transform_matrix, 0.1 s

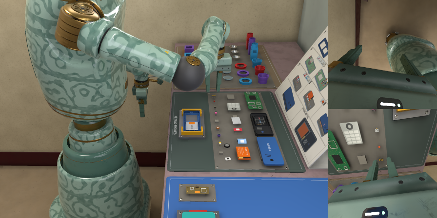R 465 -18 845, -1 -1 -100, -99 -10 1, 25. L 169 309 570, -1 -1 -100, 1 -100 1, 110. Base. Camera 366 -1147 1433, -6 86 -51, 100 5 -4
right matrix: 0.100 -0.995 -0.010 0.465 -0.995 -0.100 -0.014 -0.018 0.013 0.012 -1.000 0.845; gripper: 0.025
left matrix: 1.000 0.013 -0.007 0.169 0.013 -1.000 -0.006 0.309 -0.008 0.006 -1.000 0.570; gripper: 0.110
base: 0.000 0.000 0.000

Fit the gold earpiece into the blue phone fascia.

right matrix: 0.003 -1.000 -0.009 0.467 -1.000 -0.003 -0.006 -0.011 0.006 0.009 -1.000 0.834
left matrix: 1.000 0.013 -0.007 0.169 0.013 -1.000 -0.006 0.309 -0.007 0.006 -1.000 0.570
